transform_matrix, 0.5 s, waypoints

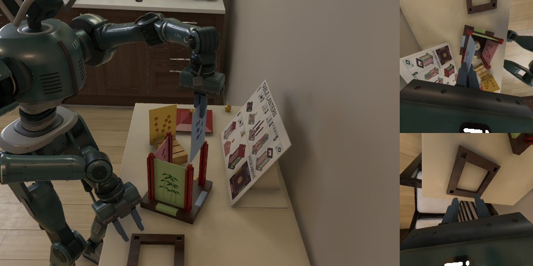R 554 -245 126, 37 6 -93, 39 89 22, 36. L 590 37 356, 0 0 -100, -99 -13 0, 2. Base. Camera 981 -742 895, -37 73 -57, 88 48 5
right matrix: -0.839 0.395 0.375 0.554 0.446 0.893 0.058 -0.245 -0.312 0.216 -0.925 0.126; gripper: 0.036
left matrix: 0.130 -0.992 -0.002 0.590 -0.992 -0.130 0.001 0.037 -0.001 0.002 -1.000 0.356; gripper: 0.002
base: 0.000 0.000 0.000

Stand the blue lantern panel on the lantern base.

right matrix: -0.840 0.394 0.373 0.554 0.443 0.895 0.052 -0.245 -0.313 0.209 -0.926 0.127
left matrix: 0.130 -0.991 0.007 0.589 -0.992 -0.130 -0.002 0.039 0.002 -0.007 -1.000 0.348; gripper: 0.000
